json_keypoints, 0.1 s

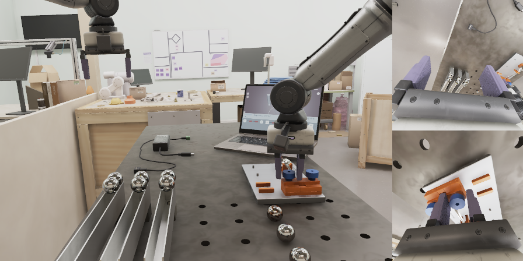R 281 -417 1013, 0 0 -100, 49 87 0, 33. L 542 -34 1242, 0 0 -100, 0 -100 0, 94. Base. Camera -298 -71 1262, 95 -22 -22, -23 -97 -4
{"right": {"points": [280.7, -416.6, 1132.9, 267.6, -439.9, 1012.9, 293.5, -393.5, 1012.9]}, "left": {"points": [542.2, -34.0, 1361.8, 542.3, -90.9, 1241.8, 542.2, 23.1, 1241.9]}, "base": [0.0, 0.0, 0.000]}

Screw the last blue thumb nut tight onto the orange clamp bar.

{"right": {"points": [280.7, -416.6, 1132.9, 276.4, -435.3, 1012.9, 284.7, -398.1, 1012.9]}, "left": {"points": [542.2, -34.0, 1361.9, 542.3, -91.0, 1241.9, 542.2, 23.0, 1241.9]}}
